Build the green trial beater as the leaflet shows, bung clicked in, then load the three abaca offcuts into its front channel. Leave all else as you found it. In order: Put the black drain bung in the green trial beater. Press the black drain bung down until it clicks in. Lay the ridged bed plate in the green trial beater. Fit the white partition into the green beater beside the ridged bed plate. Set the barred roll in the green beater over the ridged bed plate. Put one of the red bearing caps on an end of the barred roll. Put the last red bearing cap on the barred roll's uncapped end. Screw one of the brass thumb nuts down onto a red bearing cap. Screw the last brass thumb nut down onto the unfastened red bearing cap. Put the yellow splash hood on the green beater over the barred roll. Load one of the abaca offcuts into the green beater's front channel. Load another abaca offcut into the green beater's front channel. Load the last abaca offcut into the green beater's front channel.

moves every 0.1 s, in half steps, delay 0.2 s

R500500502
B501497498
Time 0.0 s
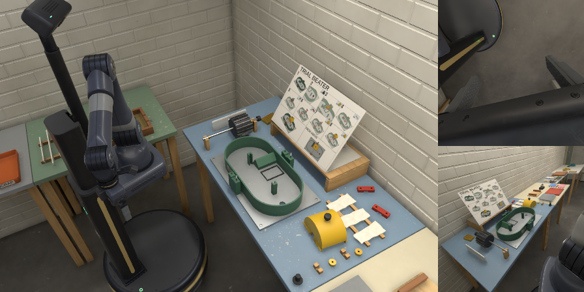C542 R397734441501600500564499423110e388645519

B504488493
B509476487
R506500498 B513465480
B515456475
B517449470
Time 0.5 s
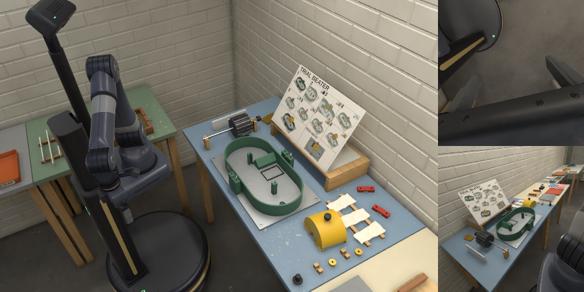C542 R402734435501600500561499421110e396645513

B519444467
B521440465
R504500500 B521440466
B519442467
B518446469
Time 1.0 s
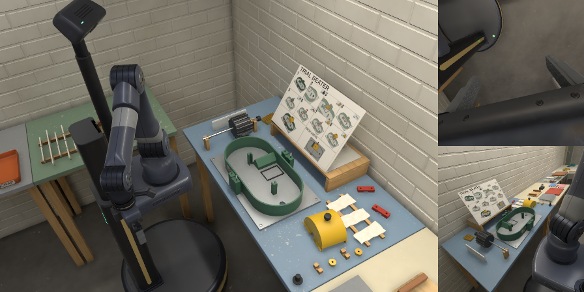C542 R418734414501600500551499414110e421645493

B516453473
B513462478
B509473484
B506485491
hold
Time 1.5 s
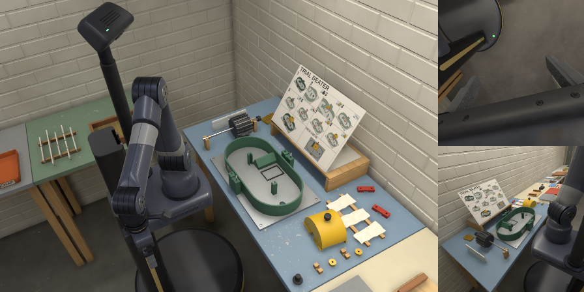C542 R428734397500600500543500410110e438645476

hold
hold
hold
hold
hold
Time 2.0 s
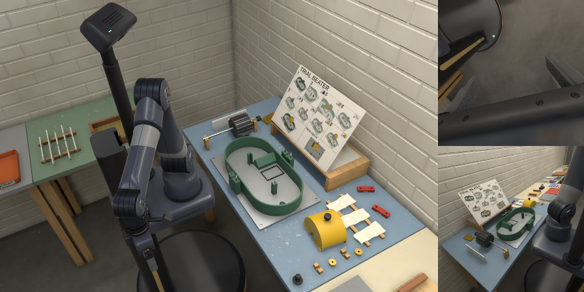C542 R428734397501600500542499409110e439645475

R514486501
R530476504500500500460
R564496506500500500460
R597526506500500500460
R613544507500500500460
R617548509500498500460
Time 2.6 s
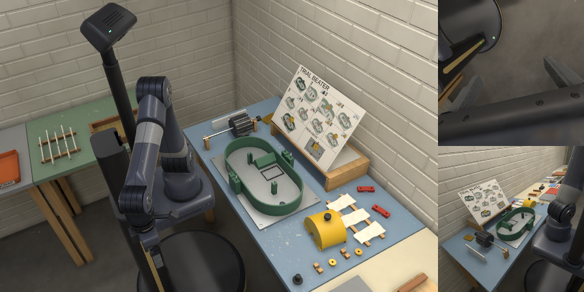C542 R438733397501600500542500409095e442645476

R615550509500498500463
R615552509
R615552509
R615550509
R613550509
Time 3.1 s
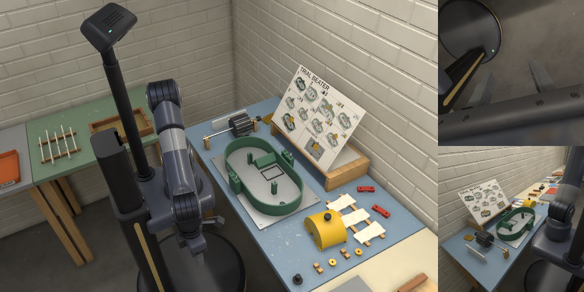C542 R469746399500600500543500410050e451647469

R615550509
R615550507
R615550507
R615552509
R613552509498498498500
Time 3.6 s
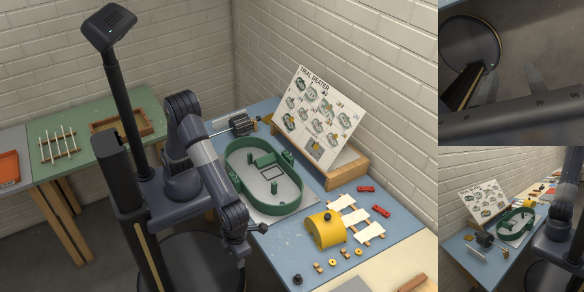C542 R500760402500600500543500410044e466654460

R613552507
R611550507
R605548506500500500500
R593544506
R566538504
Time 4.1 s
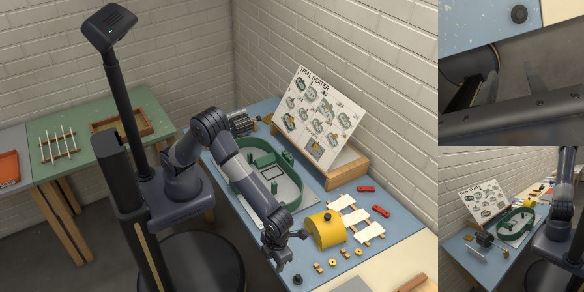C542 R531774404500600500544500410044e486667453

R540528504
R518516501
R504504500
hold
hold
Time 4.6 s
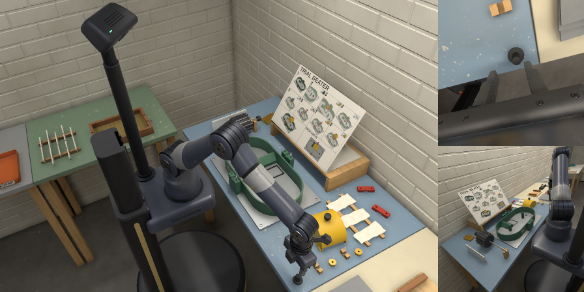C542 R544782405499600500544500410044e493675451

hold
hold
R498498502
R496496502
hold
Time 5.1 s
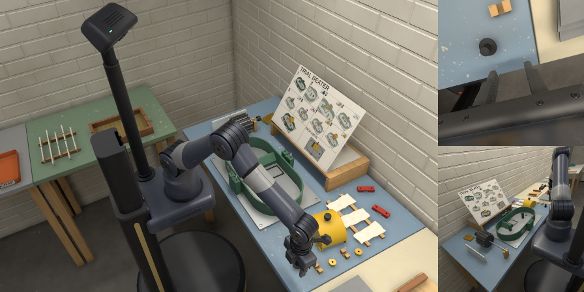C542 R544782405500600500544500410044e493674451

hold
hold
R508508526
R515520551
R523528573
R523534577
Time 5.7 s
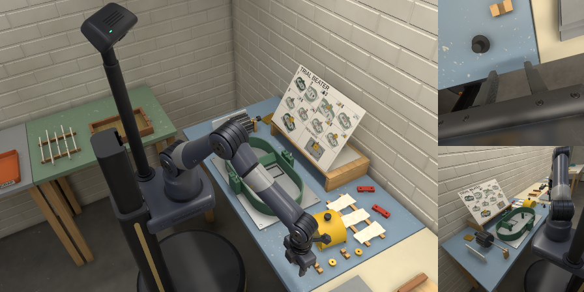C542 R545783408500600500544500410044e495674453

R517542555500498498500
R508550532
R503548512502500500500
R500540504502500500460
R498522500500500500460
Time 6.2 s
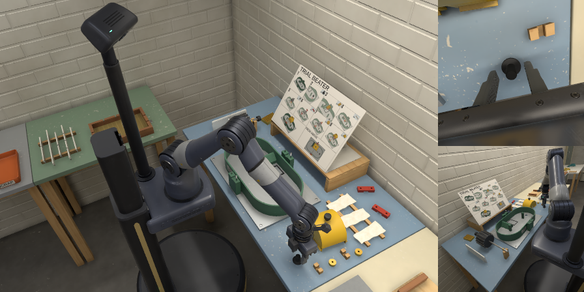C542 R549795422500600500544500410044e501677457

R498506500500500500461
hold
R498498502
R498480502
R498456508
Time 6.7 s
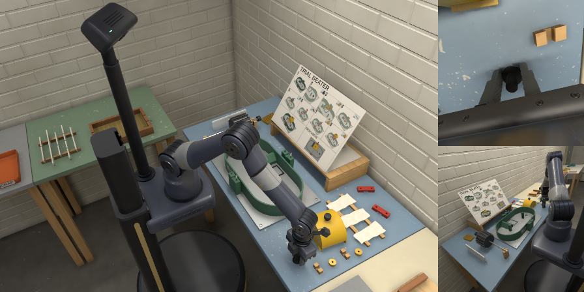C542 R550799422500600500544501410031e502679456

R494444536
R490446573
R488448601
R485450615500500500500
R485454621
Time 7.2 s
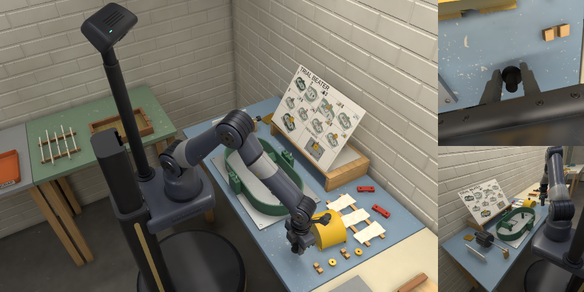C542 R548787433500600500544500410031e496667466

R486460623
R486468625
R484478625
R485496621
R487514609
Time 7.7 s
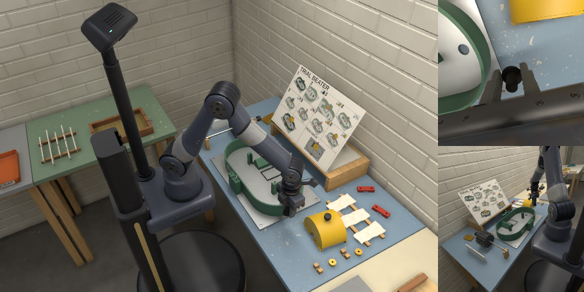C542 R544777467500600500544500410031e488656485

R491526579
R495528544
R497520518
hold
hold
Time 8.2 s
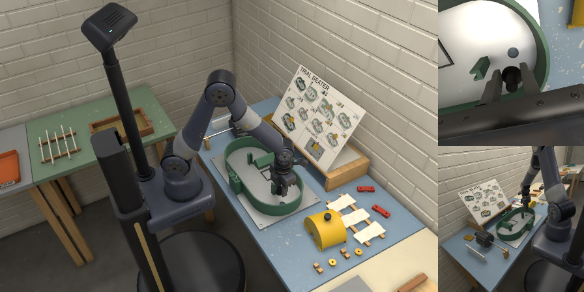C542 R541781489500600500544500410031e490656493

hold
hold
hold
R500500500
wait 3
R512506493502502498500
R521514489504502498500
R517530491
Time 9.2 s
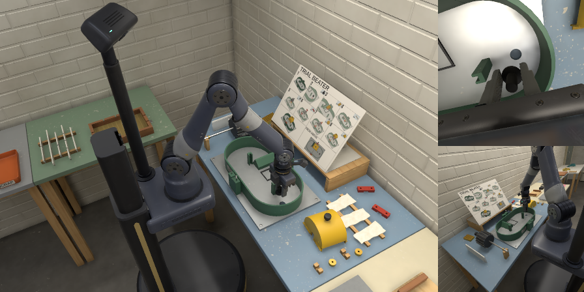C542 R543782488500600501544501410031e491657493

R506546496
R502548498
R500542500
R500522500
R498506500
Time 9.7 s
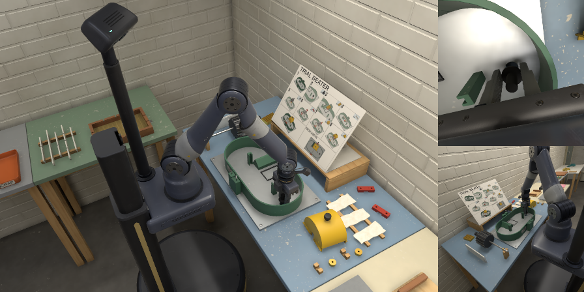C542 R545793487501600502544502410032e500664491

hold
hold
hold
R498502500502502500500
R498506500
R498510500
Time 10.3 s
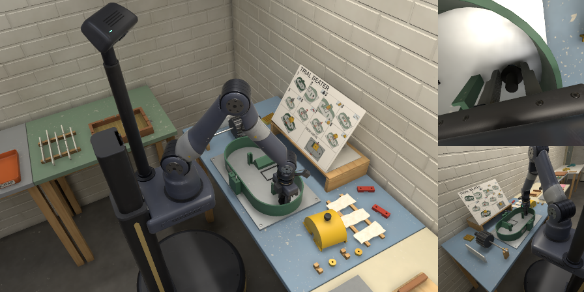C542 R545794487501600503543502410034e500664491

R498510500
R498508500
R498498500
R498498500
hold
hold
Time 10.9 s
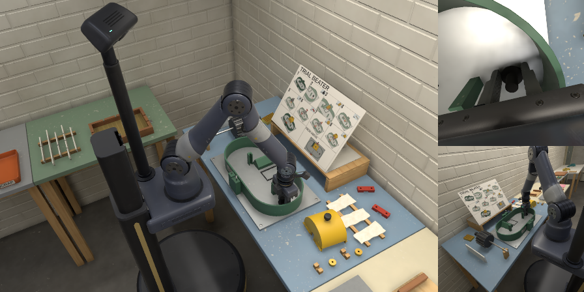C542 R545796487501600503543502410034e501665491

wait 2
R498500500500500500510
R498500500502500500508
hold
R500498500500500500500
hold
R496494498498500500500
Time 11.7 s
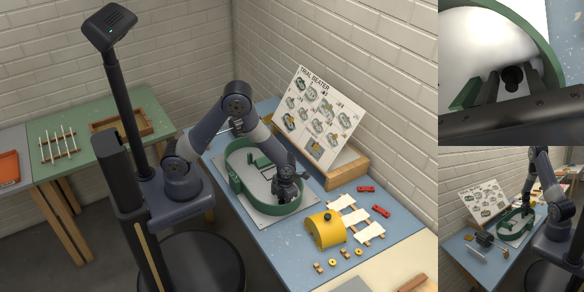C542 R545796487501600504543503410042e501665490

R492488495496500500500
R492486495496500500500
hold
hold
R498500500500500500460
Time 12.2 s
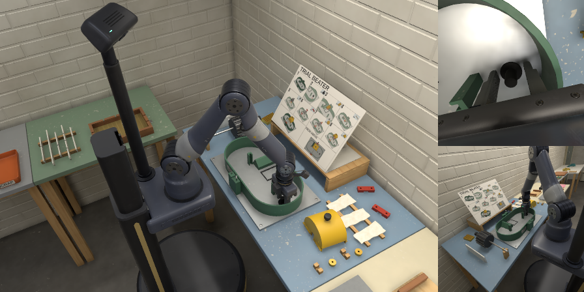C542 R544794486501600501543501410042e500663491

R498500500500500500460
R500500500500500500463
hold
hold
hold
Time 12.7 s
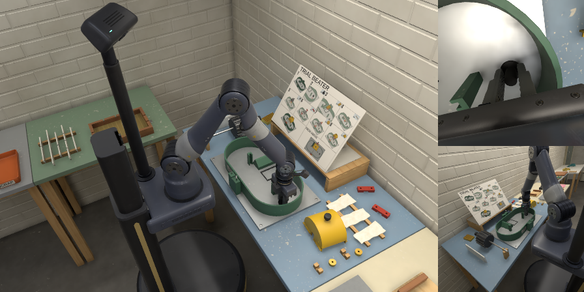C542 R544794487501600501543501410017e500664491

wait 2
R498508500
R498516500498498500500
R498522500
R496528498
R496528498
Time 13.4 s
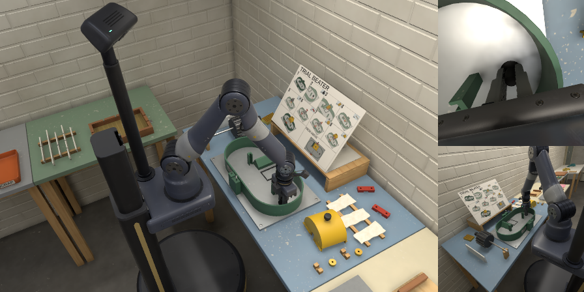C542 R544795487501600500543500410017e501664491

R496526498500500502500
hold
hold
R496524498
R496526498
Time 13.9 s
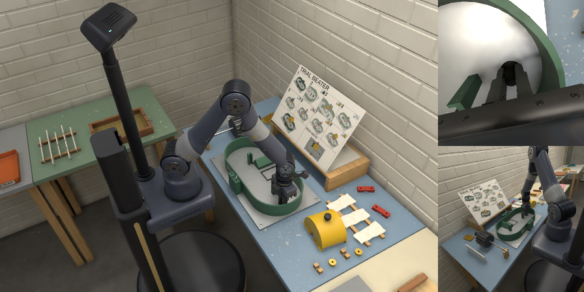C542 R544796487501600500544500410017e501665491

R496526498
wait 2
R496518498
R498510498
R498504498
R498498498
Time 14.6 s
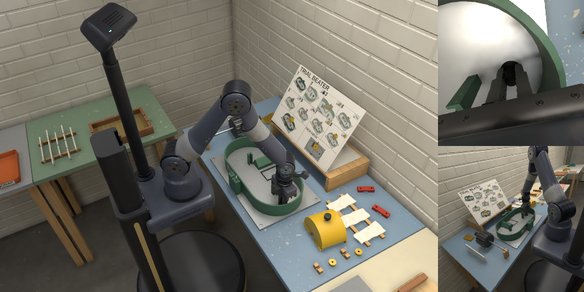C542 R544796487501600500544500410017e501665491

R498496498
hold
hold
R498494498
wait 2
R498494498500500500510
hold
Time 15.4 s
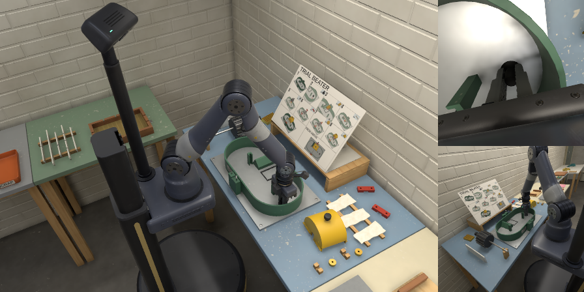C542 R544796487500600500544500410017e501665491

hold
hold
R498484500
R498458500
R499428510
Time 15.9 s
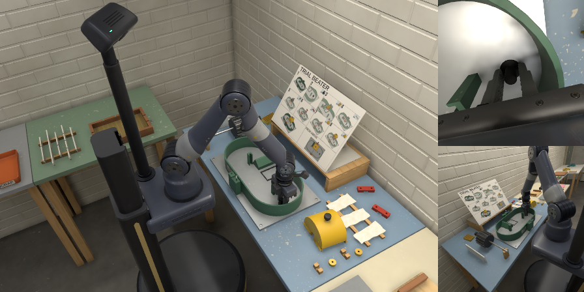C542 R544795486500600500544500410027e500664491

R497402524
R493404555500500502540
R488432591500496502540
R485460619500494500540
R482480627500496500534
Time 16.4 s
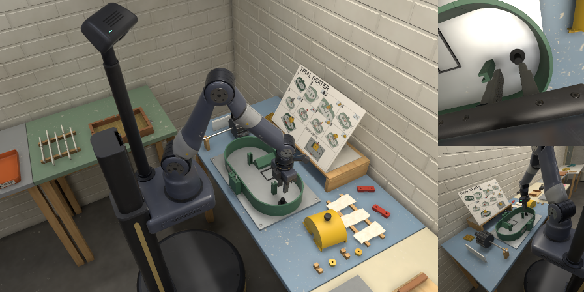C542 R543774495500600500544500410037e484653498

R482492629500496500500
R484494631500494500500
R484494631
R484494633502496500500
R482494633502494502500
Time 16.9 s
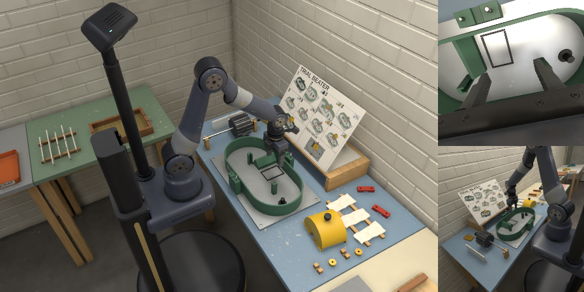C542 R538769530500600499548499412076e480652512

R482494631502494502500
R484494627502496500500
R486494629502496500500
R490494631502494500500
R496496632500494500500
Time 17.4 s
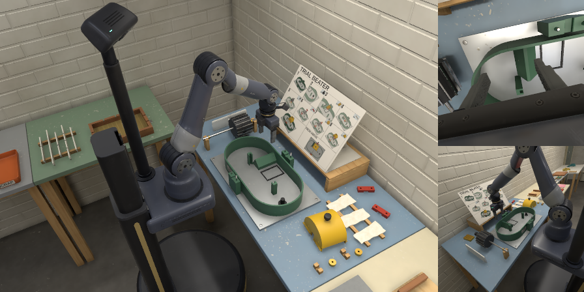C542 R533767566500600499552500415076e481657528

R502496630500494500500
R510494630502494500500
R522494627502496500500
R536496622502496500500
R543504610
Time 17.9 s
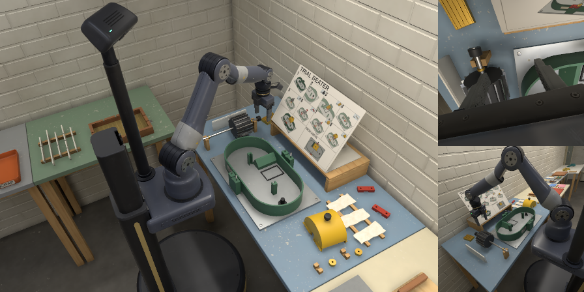C542 R534765602500600499557500418076e485671548

R546518591502496500500
R545534573
R535564550
R520588527
R509580509
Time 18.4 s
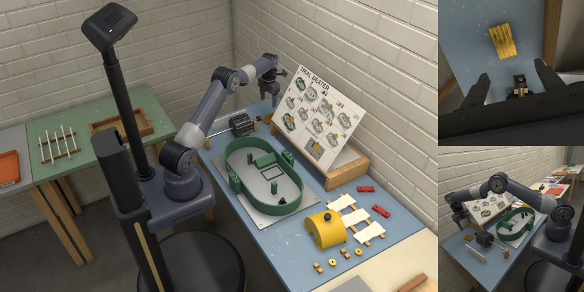C542 R545771629499600499559500419076e494700564

R502556502
R500526498
R500508496
hold
hold
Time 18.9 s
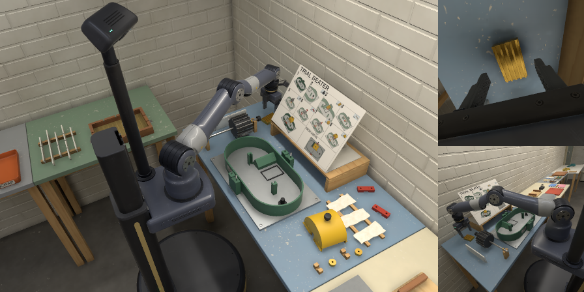C542 R547787631499600500559500419076e496708566

hold
hold
hold
R500496496
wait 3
R496522498500498500500
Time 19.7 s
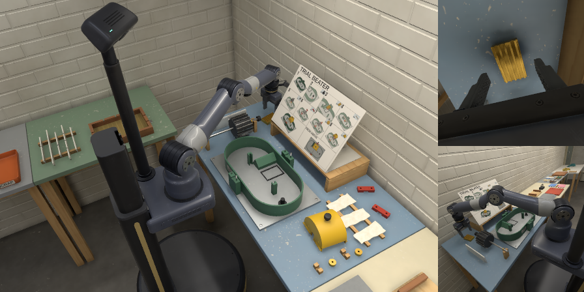C542 R547786631499600500559500419076e496708566

R494546498502498498500
R494554498
R496542498500500500460
R498524496500500500460
R500506498500500500460
R500496498500500500460
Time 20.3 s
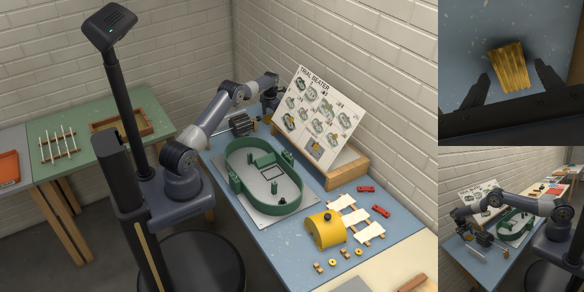C542 R546798631500600500560500420070e496712567

R500498498500500500460
R498498498502500500460
R498494498502500500490
R498476498500500500490
R500450498500500498490
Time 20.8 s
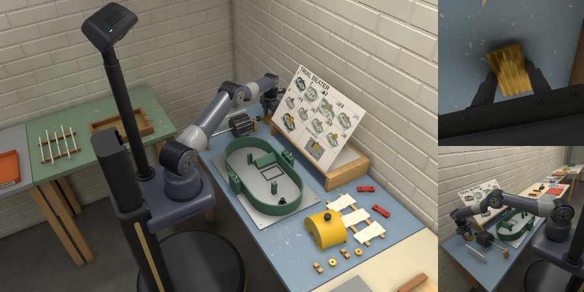C542 R546798631500600500560500420050e496712567

R502416500
R500392496
R497374490
R493368478
R479390447500502500500
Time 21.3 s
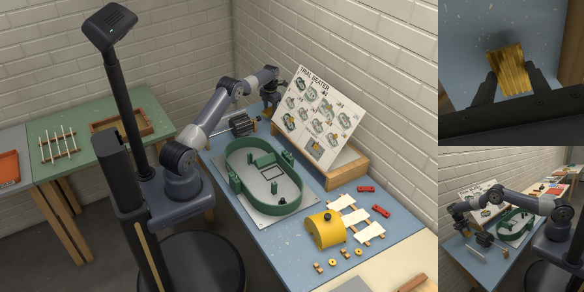C542 R546780631501600500560500420050e494701565

R469418416500504500500
R465448390500506502500
R464472378500508502500
R470490368500506500500
R478498367500506500500
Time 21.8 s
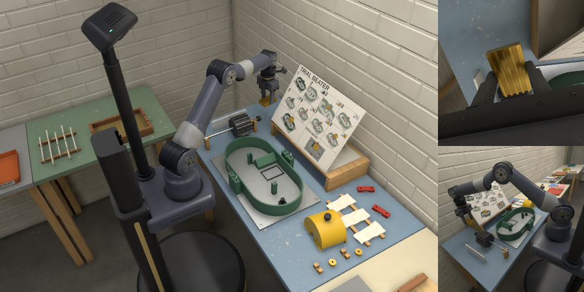C542 R539758611500600500557500418050e485671547

R486506365498508500500
R494512366498508500500
R500518366500508500500
R504522370500508502500
R506524367500508502500
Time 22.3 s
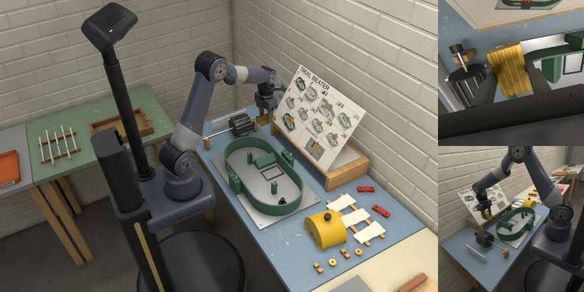C542 R535761575501600500551500414050e480656527

R508528371500506500500
R509540379498506500500
R509554391498508500500
R507574417
R503588446
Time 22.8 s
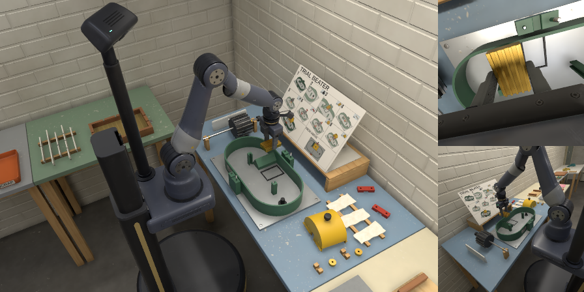C542 R538771540500600500545500411050e483654515

R500582472
R502560492
R500530498
hold
hold
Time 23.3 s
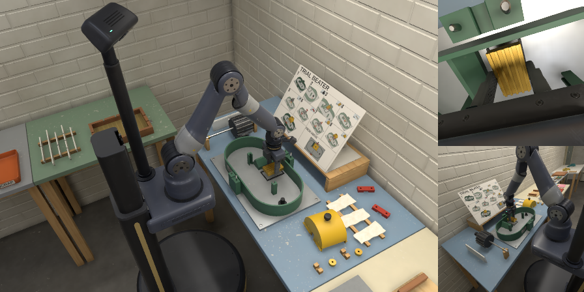C542 R539791530500600500543500410050e495662516

hold
hold
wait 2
R500496502
hold
hold
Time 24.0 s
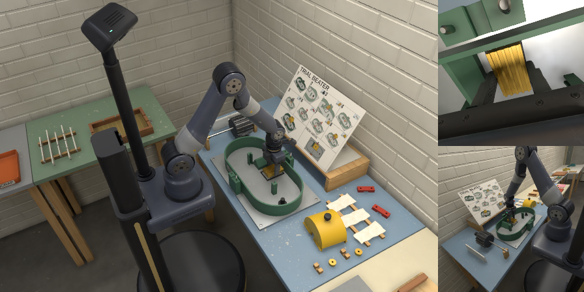C542 R539792530500600500543500410050e495662516

hold
R496496498
R494500498
R494504498
R496506500
R498506500
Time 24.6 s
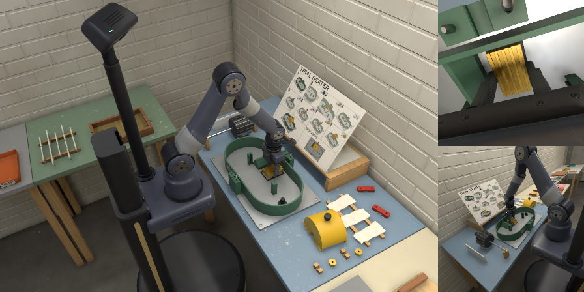C542 R538793530500600500543500410050e496663516

R498506500
R498506498502502500500
R498506498
hold
R500496498500500500500
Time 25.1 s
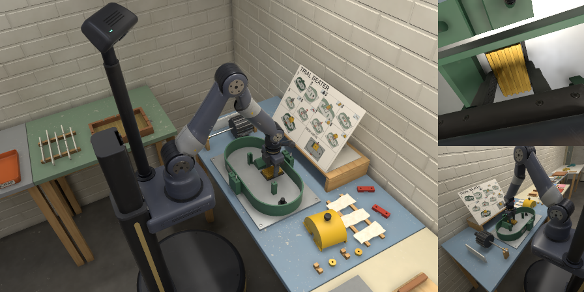C542 R538795531500600500543500410050e497664517

hold
hold
R498496500
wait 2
R498498498500500500510
R498498498500500500507
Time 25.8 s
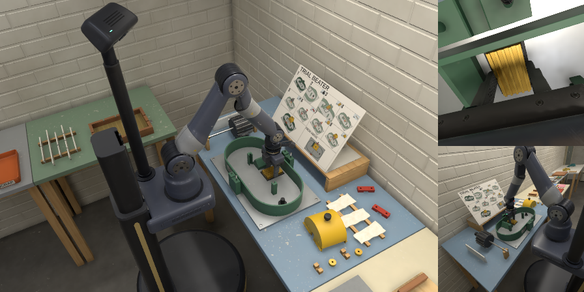C542 R538795531500600500543500410050e497664517

hold
hold
hold
R500480500
R498452500
R485426513
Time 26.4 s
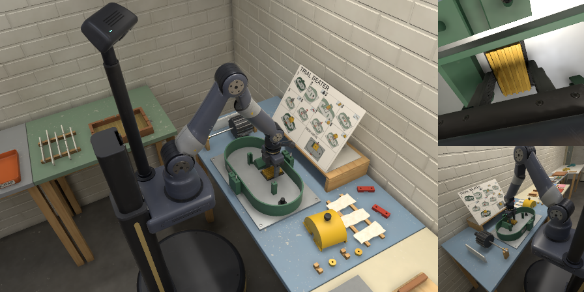C542 R538794531500600500543500410057e496663516

R468408532500500500479
R445424557
R425456579
R413482592500498500500
R410494594
